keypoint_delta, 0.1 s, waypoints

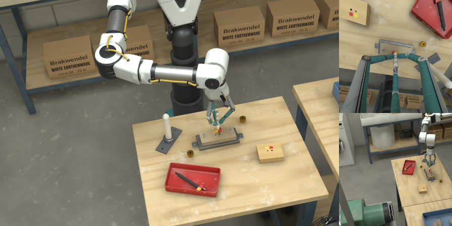R 61 1400 1243, 0 100 0, -99 0 16, 8, tips 0 -10 199, 9 6 199, -9 5 199. Camera 1519, -6 73 68, 100 8 0

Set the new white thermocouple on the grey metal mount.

R498500508493499491509500490t500505498i493496497m507496498
